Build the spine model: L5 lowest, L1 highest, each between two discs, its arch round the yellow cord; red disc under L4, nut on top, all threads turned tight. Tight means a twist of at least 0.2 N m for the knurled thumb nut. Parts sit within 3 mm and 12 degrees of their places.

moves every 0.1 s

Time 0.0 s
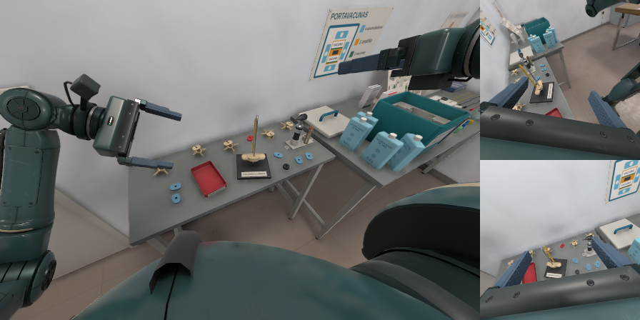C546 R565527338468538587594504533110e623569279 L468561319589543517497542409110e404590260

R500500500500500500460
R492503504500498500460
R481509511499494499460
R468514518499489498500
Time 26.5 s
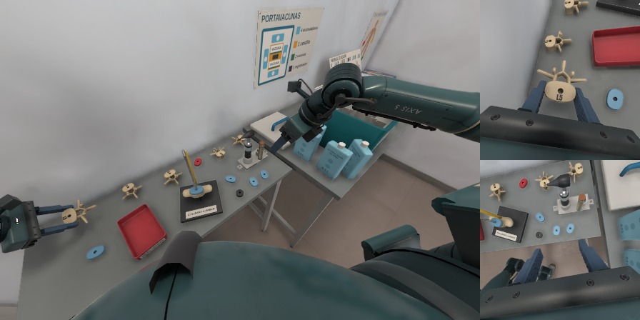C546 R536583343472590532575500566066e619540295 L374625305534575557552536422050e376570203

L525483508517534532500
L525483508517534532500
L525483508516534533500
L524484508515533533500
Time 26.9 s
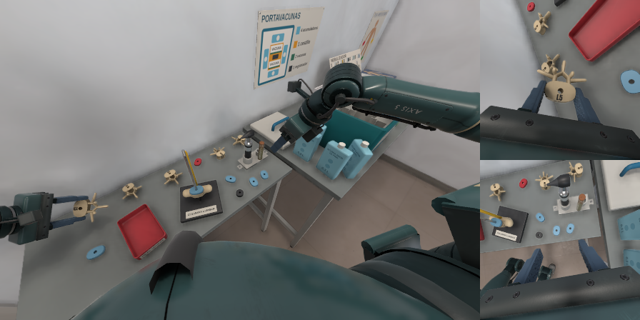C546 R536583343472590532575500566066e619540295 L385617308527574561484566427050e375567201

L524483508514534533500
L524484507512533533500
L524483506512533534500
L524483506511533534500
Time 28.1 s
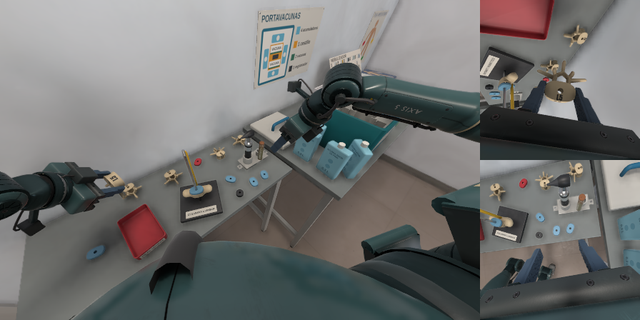C546 R536583343472590532575500566066e619540295 L416596316509575566427459555050e374569217

L524482503503534537500
L523482503501534536500
L523482503500533536500
L523482503500533537500
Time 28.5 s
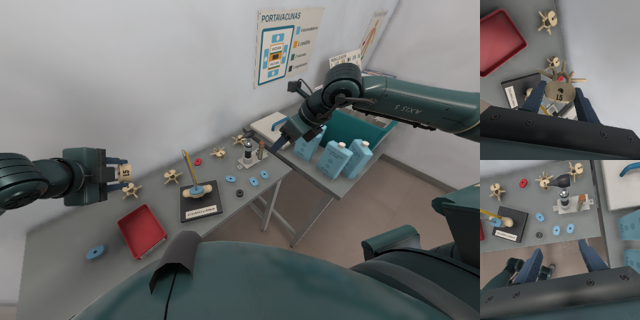C546 R536583343472590532575500566066e619540295 L426588317502575566494434575050e376569231

L523482502499534537500
L523482502497534537500
L524482502496534537500
L524482502496533536500
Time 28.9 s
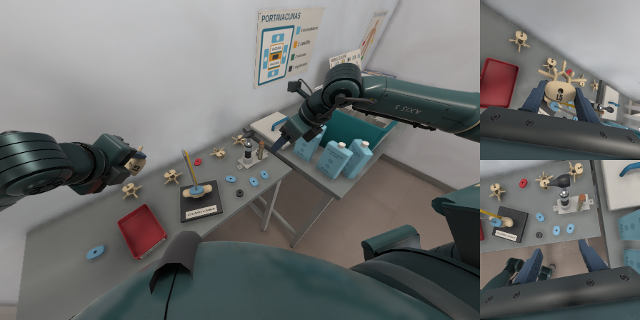C546 R536583343472590532575500566066e619540295 L437579318493575566571457556050e379564248

L523482502496528531500
L522482502495523526500
L521483502496516520500e516474532
L518486501497509513500e513472525
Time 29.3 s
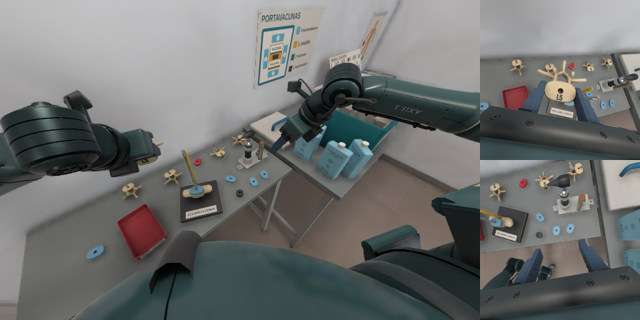C546 R536583343472590532575500566066e619540295 L447572319486574565596495527050e386554264

L511492500499504506500e509482514
hold
hold
hold
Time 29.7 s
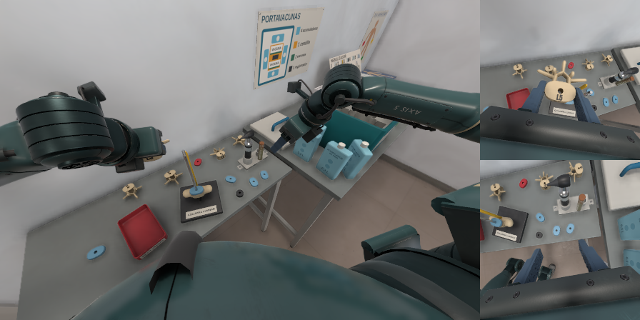C546 R536583343472590532575500566066e619541295 L450570319484574565597500523050e388550267

L509500505e507492508
L519501510e512486516
L528501515500501500500e520479522
L532501517e526483525
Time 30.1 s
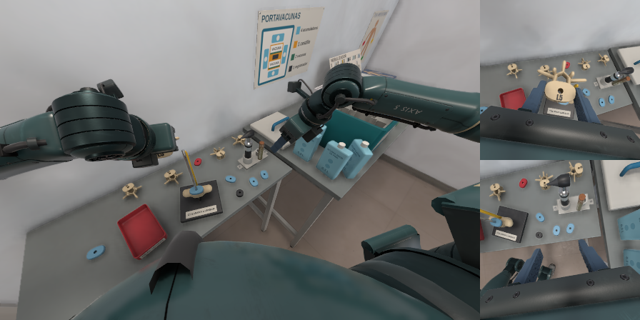C546 R536583343472590532575500566066e619540295 L457570323485574565597500523050e393544273

L527501514e522492520
L519502510
L510502506
L503504502
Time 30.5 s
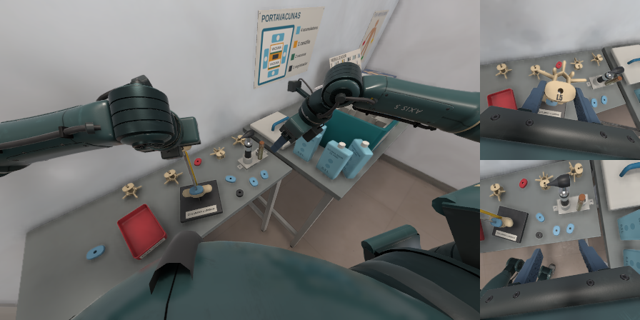C546 R536583343472590532575500566066e619540295 L466571328485574565597500523050e401542280

L500505500
L500505499
L500505499
L500505500
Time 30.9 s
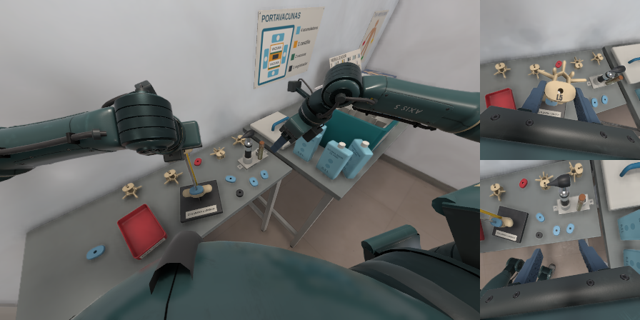C546 R536583343472590532575500566066e619540295 L466573328485574565597500523050e401543280

hold
hold
hold
L500511500
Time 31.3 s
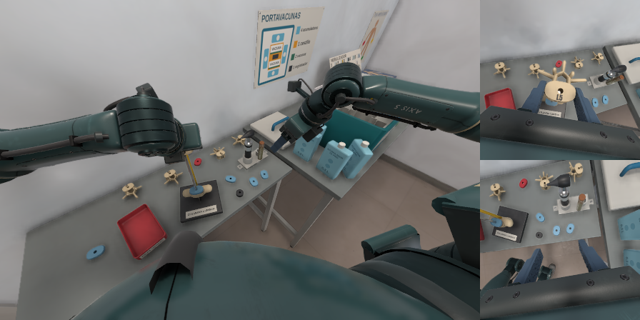C546 R536583343472590532575500566066e619540295 L466574328485574565597500523050e401544280

L500523500
L500531500
L500533500
L500534500
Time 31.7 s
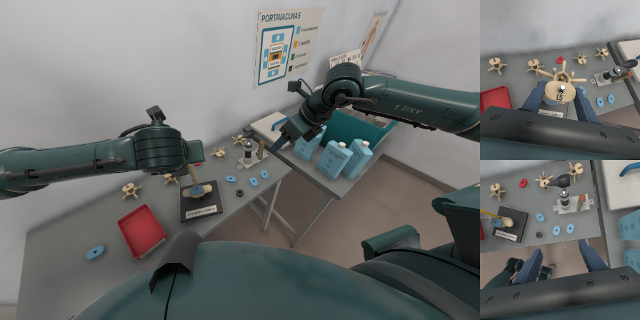C546 R536583343472590532575500566066e619540295 L466586328485574565597500523050e401550279

L500534500
L500534500
L500534501
L500534501
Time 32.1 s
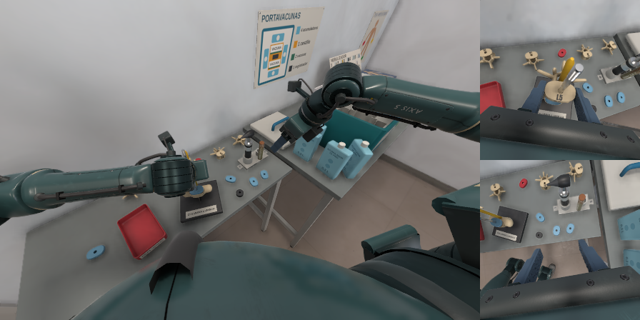C546 R536583343472590532575500566066e619540295 L466601328485574565597500523050e401558277

L500534500
L500532501
L500529501
L500521501
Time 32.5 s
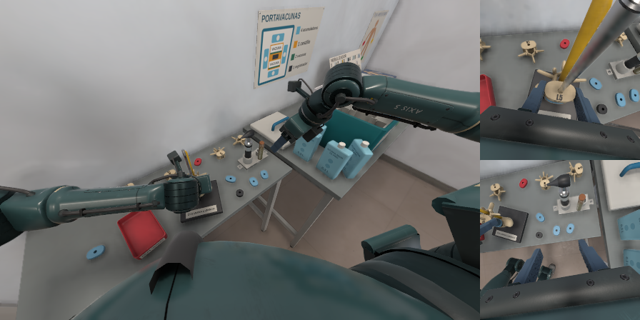C546 R536583343472590532575500566066e619540295 L466615328485574565597500523050e402565276

L500513501
L500506501
hold
hold
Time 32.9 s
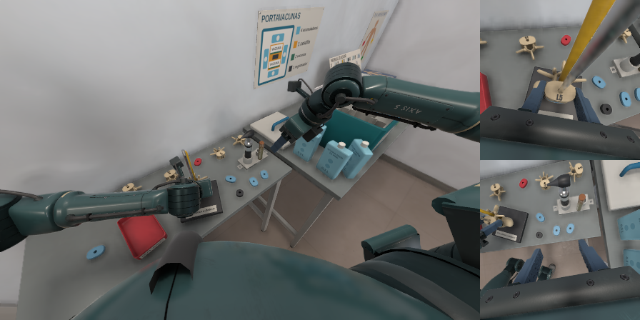C546 R536583343471590532575500566066e619540295 L466619328485574565597500523050e402567275

L500500501500500500516
hold
L500500500
hold
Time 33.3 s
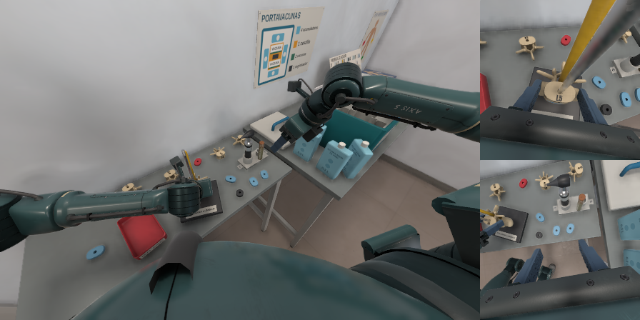C546 R536583343472590532575500566066e619540295 L466619328485574565597500523066e402567275

hold
hold
R487505503501499501500 L503496488
R472511507502498502500 L505490476
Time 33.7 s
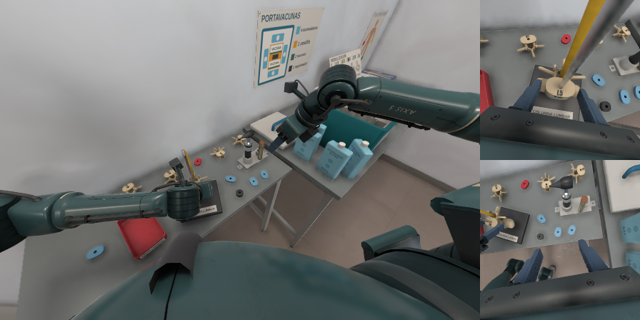C546 R532584344470590532574500567066e618541297 L467618324485574565597500523066e402567275

R460517510502496502500 L499479473498501500500
R452519512503496503500 L490468476496501499500
R449520513504496504500 L482461483495502499500
R450521514504496504500e465510527 L476458491494502499500
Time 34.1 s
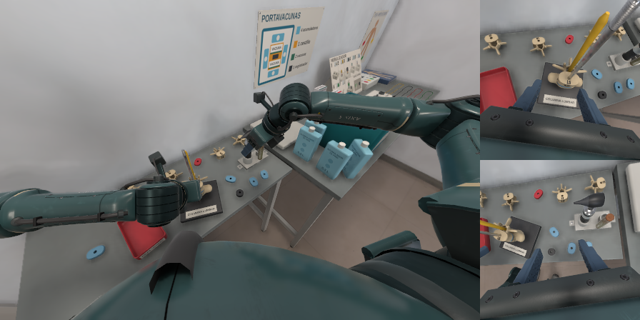C546 R511593349465587534570500572066e605545310 L462603315487578561598500520066e396561272

R451522515503495504500e463511524 L469460494493502499500
R452523516503495504500e462514521 L463465493493503499500
R453525517504496504500e463517517 L458473492494503499500
R454526519504496504500e463517514 L454480492494502499500
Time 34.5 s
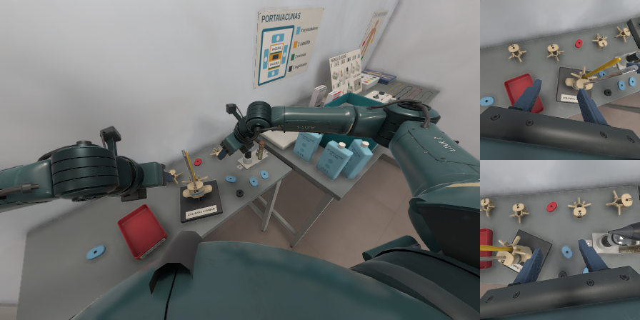C546 R493602355459584535565500576066e589551319 L447591313491583555599500516066e382549258

R456529521503495504500 L451486491493502499500
R458530522503495505500 L450491491493502499500
R460531523503496505500 L449492491494502499500
R462532524503496504500 L452492491495502499500
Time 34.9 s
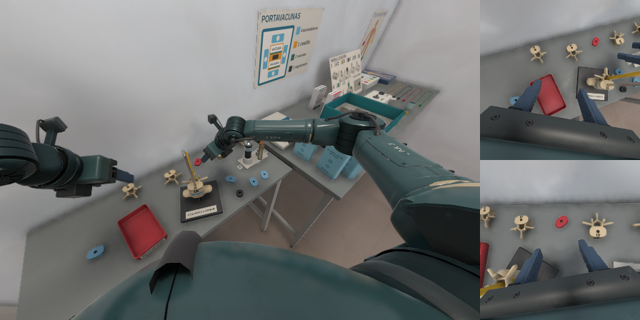C546 R474615365451580535559500581066e572560323 L426586309494588547599500513066e371544236

R463533526503496504500 L460493493495502500500
R465533525503496505500 L471495495496502500500
R471528521502496504500 L485498497
R480520516502498503500 L495500499
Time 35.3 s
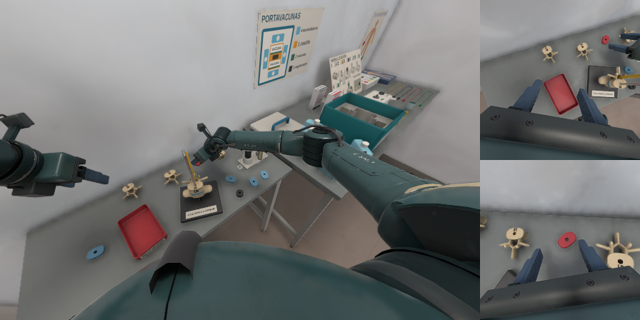C546 R458630376444575534553500585066e554568322 L413583307496591542599500511066e370543224

R490509510502499502500
hold
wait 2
R500500500
hold
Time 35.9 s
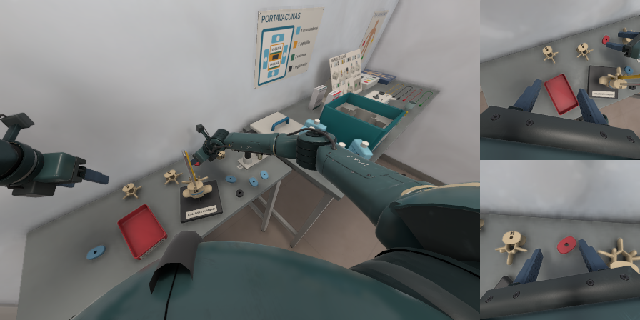C546 R457632377443574535552500585066e550570321 L412583307495591542599500511066e369543224

R499505503500500500494
R496512508500499500500
R494517511499498500500
R492519511499498500500 L500500500
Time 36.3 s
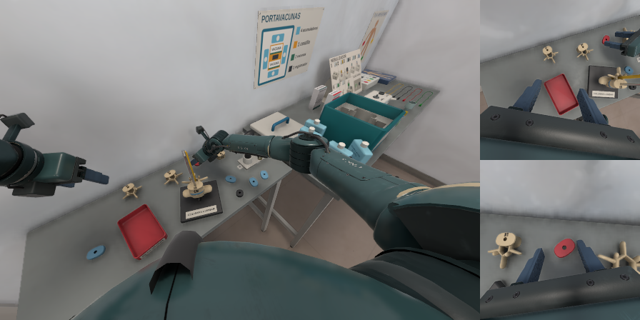C546 R455636380443574534551500586060e544572319 L412583307495591542599500511066e369543224

R493518508500498500500
R495513504
R498508502
R499503501
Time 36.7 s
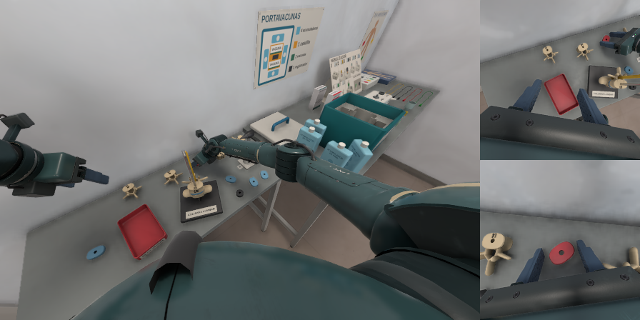C546 R453642383442575533550500587060e536575316 L413583307495591542599500511066e369543224

hold
hold
hold
R500501500500500500482
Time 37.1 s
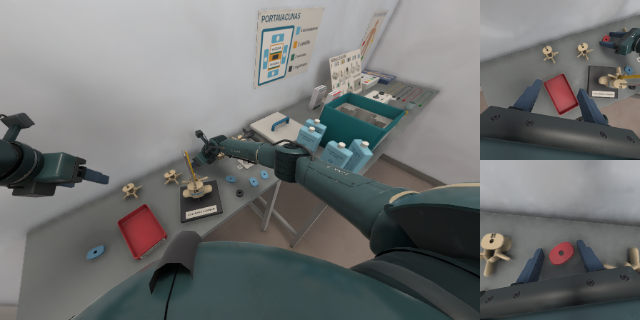C546 R453642383442575533550500587060e536575316 L413583307495591542599500511066e369543224

hold
hold
hold
hold
hold
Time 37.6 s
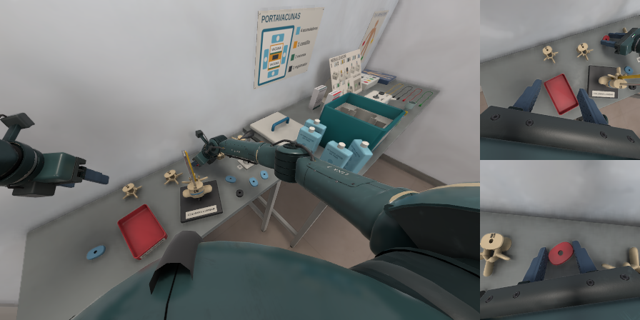C546 R453642383442575534550499587045e536575316 L412583307495591542599500511066e369543224

R500500500500500500496
hold
hold
R500500500
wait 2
R500486500500501500505 L499487500
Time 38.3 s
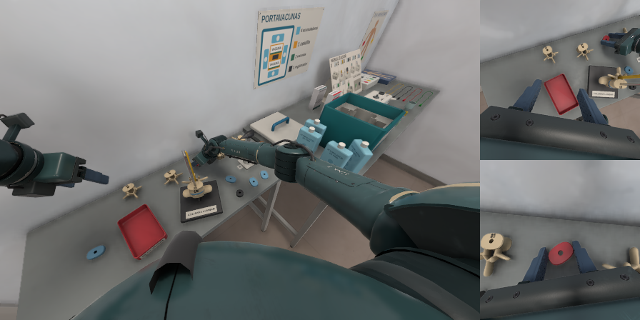C546 R453641382442575533550500587045e536575316 L412583307495591542599500511066e369543224

R500471500500502500500 L497471499
R502457499500507500500 L497458498
R502450498500513500500 L496451498
R502447498500515499500 L495448498
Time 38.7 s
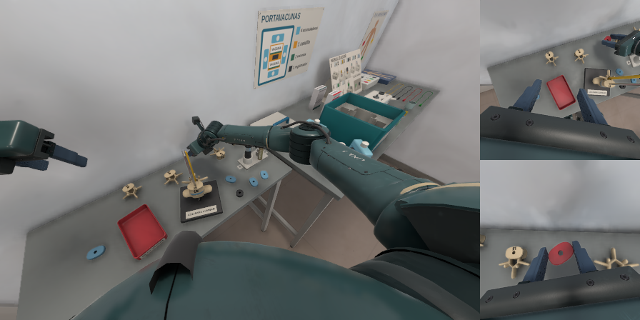C546 R453622382447574541561499579045e545565322 L411564306495591542599500511066e370539226

R503447497499516499500 L495447498e503482511
R503447497499516500500 L495447498e503481511
R502447497500516500500 L495449498e504480511
R502447496500516500500 L496459498e504484510
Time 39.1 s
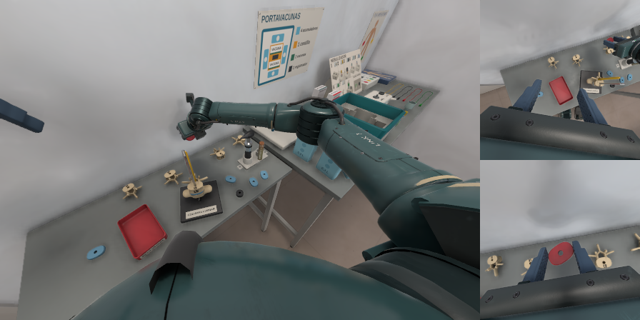C546 R455599381458574553578500562045e547553325 L408541305495591542599500511066e371531230

R502448494499516500500 L497471499
R503450488499518499500 L499485500
R503452480500519499500 L500495500
R504461469500520499500e487471497
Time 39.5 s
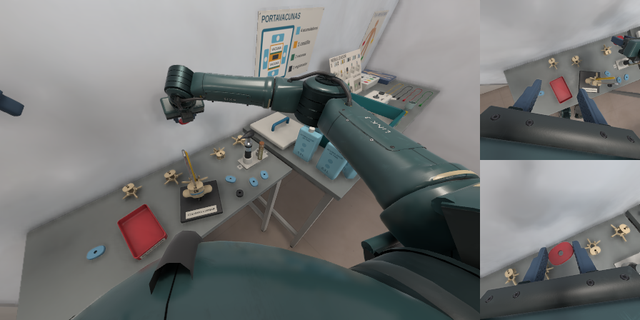C546 R456579375472574561591500542045e544541326 L408536305495591542599500511066e372527233

R505471460500520499500e485475496
R505483453500519499500e483484495
R504491449499518499500e482492495
R505498447499517499500
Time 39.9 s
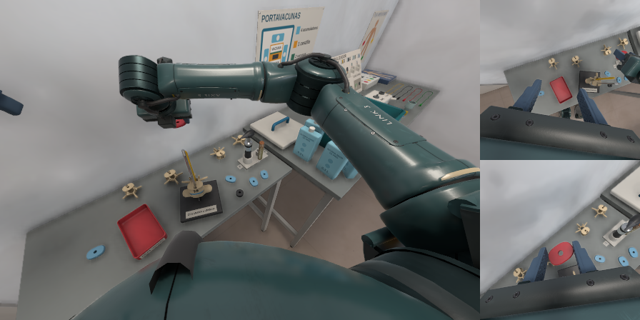C546 R458570353492574567599500511045e537533324 L408535305495591542599500511066e372528233

R504500446500516499500e477491492
R504502445499515499500e475479488
R504502446499515499500e473471484
R504502456499513499500e476475484
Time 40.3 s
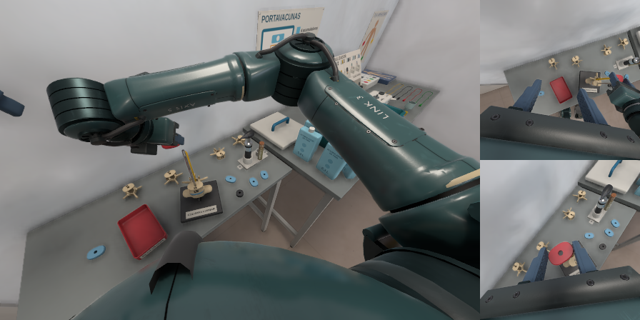C546 R459570330507574567599501489045e527525319 L408536305495591542599500511066e372528233

R503502469499509499500e483482487
R502502484499505499500e490491492
R500501494
hold
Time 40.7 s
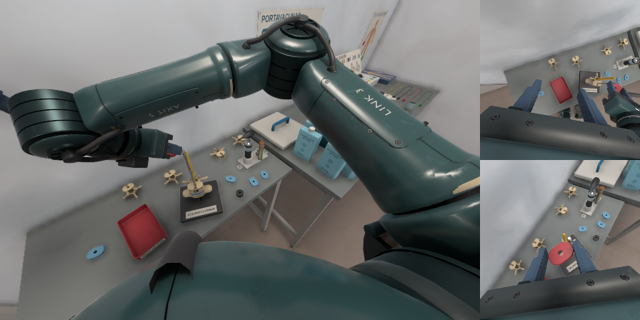C546 R460570324512574566598500482045e522520315 L408535305495591542599500511066e372527233

hold
R506502507e508494502
R513502513e515487503
R516501515e518484503
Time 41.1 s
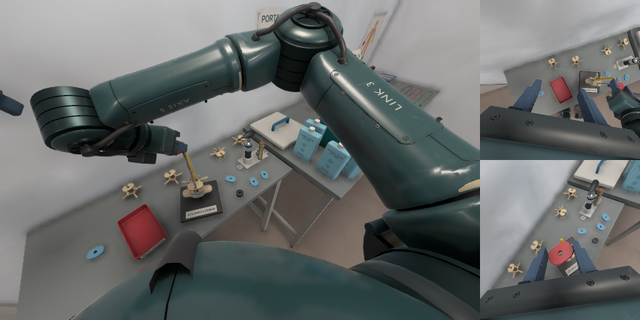C546 R463570328512574566598500482045e525517316 L408535305495591542599500511066e372527233

R513502512e514485501
R507503507e508491500
R503504503
R500505500
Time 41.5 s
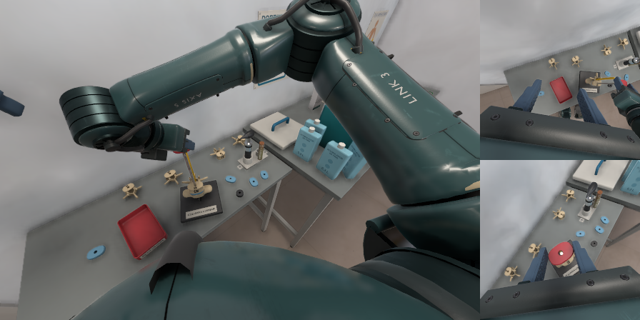C546 R466572330512574566598500482045e529513316 L408536305495591542599500511066e372527233

R500505500
R500505500
R500505500
hold
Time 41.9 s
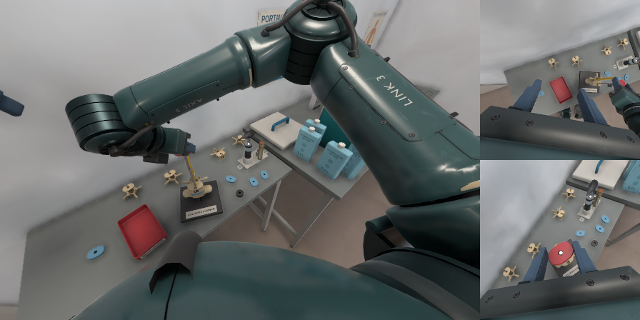C546 R466574330512574566598500482045e528515317 L408536305495591542599500511066e372527233

R500501500
hold
hold
R500512500
R500524500
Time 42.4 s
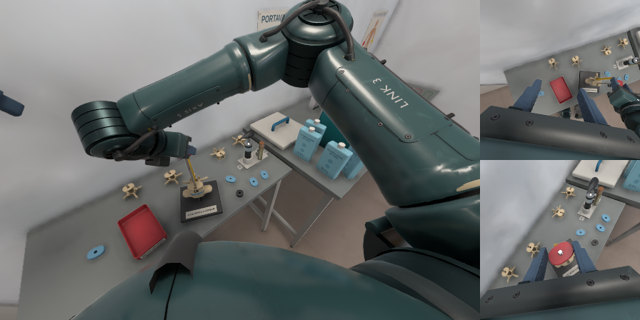C546 R466578331512574566598500482045e528516317 L408536305495591542599500511066e372527233

R499531500
R499534499
R500535499
R500536499500500501500
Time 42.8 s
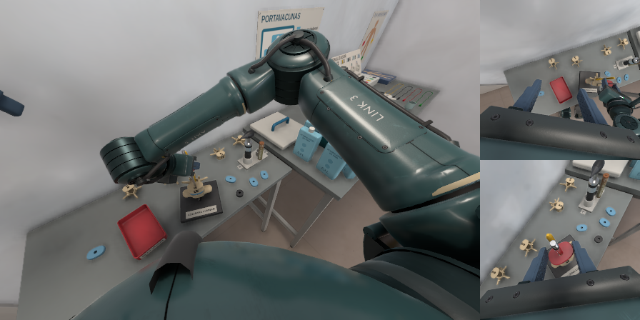C546 R466593330512574566598500483045e525524318 L408536305495591542599500511066e372527233

R499536499
R499535499
R499533499
R499530499
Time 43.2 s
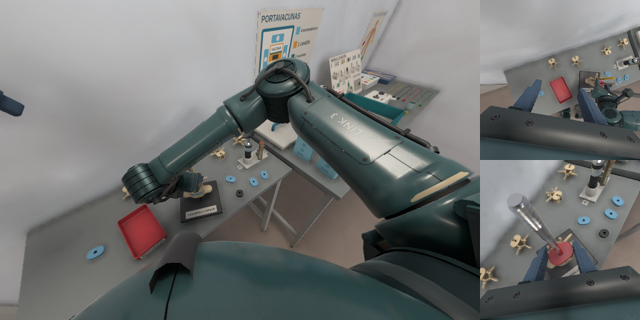C546 R466608331512574566598500482045e522533318 L408536305495591542599500511066e372527233

R499523499
R499514499
R499507499
hold
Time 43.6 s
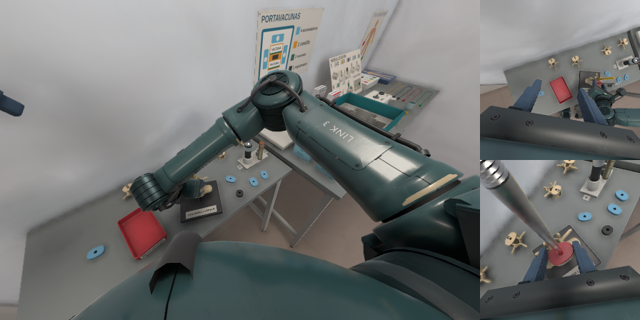C546 R466613331511574566598500483045e521537318 L408536305495591542599500511066e372527233

hold
R499501499499500500521
hold
hold
hold
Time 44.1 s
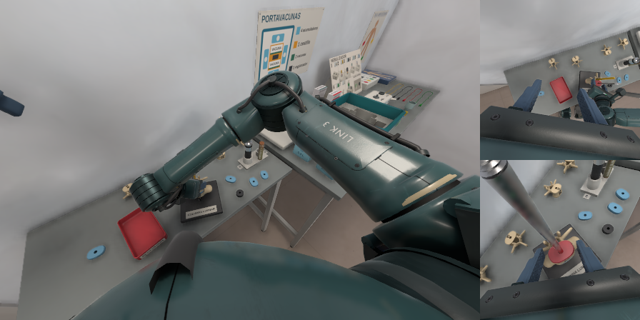C546 R466613330511575566598500483063e521537318 L408536305495591542599500511066e372527233

hold
hold
hold
hold
R498495487
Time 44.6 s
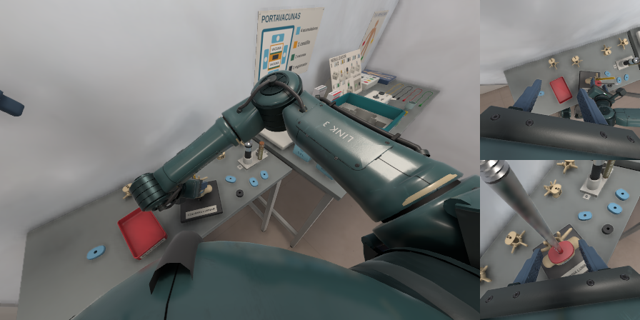C546 R466613330512575566598500482066e521537318 L408536305495591542599500511066e372527233

R498489474
R504476472499496500500e500481498
R513465478498492500500
R521457487497490500500
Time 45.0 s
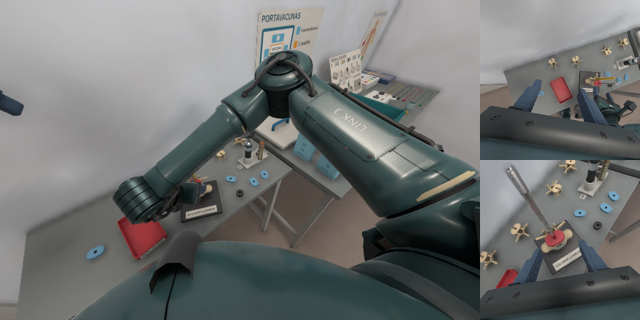C546 R469601319506576565600500490066e522530318 L408535305495591542599500511066e372527233

R525455494496488500500
R527454497496488500500
R528454499496488500500
R530456502496487499500
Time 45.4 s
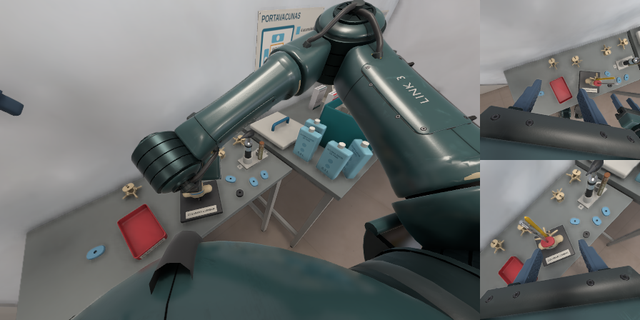C546 R481581317494580560600501509066e541517321 L408535305495591542599500511066e372527233

R532458506496486499500e562477498
R534462512495486499500e568484494
R536466517495486498500
R536473523496486498500
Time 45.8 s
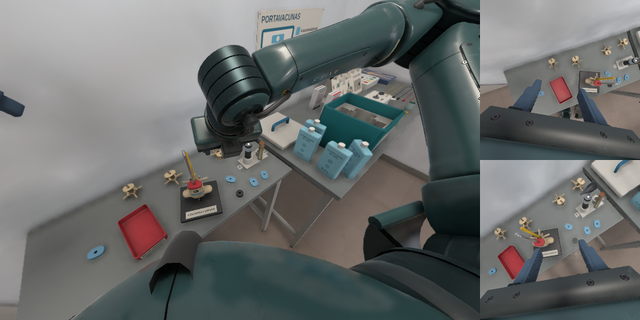C546 R496565323484584552596500530066e571511319 L408536305495591542599500511066e372528233

R536477529496487498500
R537482533496487498500
R536487535496487498500
R536490537496487498500e540516480
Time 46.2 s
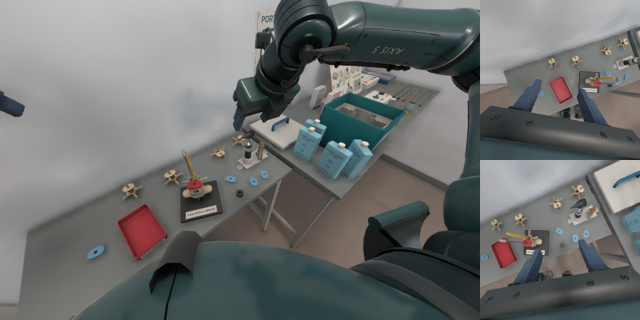C546 R510558335477587544589500546066e597518311 L408536305495591542599500511066e372528233

R535491537497488498500
R534491537497488498500
R533491536497488498500
R528493530498490498500
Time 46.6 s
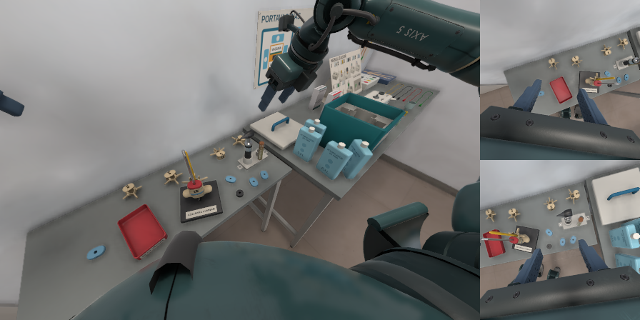C546 R526554351473590534580501561066e608523305 L408536305495591542599500511066e372527233

R521494522499492498500
R511497511
hold
R500500500
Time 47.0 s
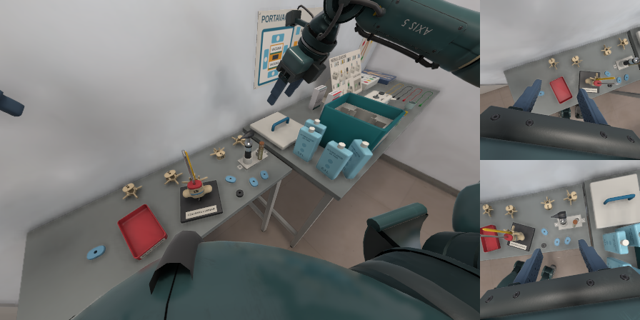C546 R532553357472591532575500566066e609525304 L408536305495591542599500511066e372527233

R500500500500500500500
hold
B501499500
B509495500
B522489499
